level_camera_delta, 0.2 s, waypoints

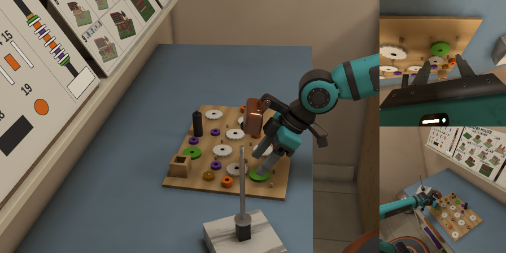R 122 689 946, -57 82 -1, 1 0 -100, 61. Camera 1564, -4 52 85, 100 7 0

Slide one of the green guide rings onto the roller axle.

R500507501
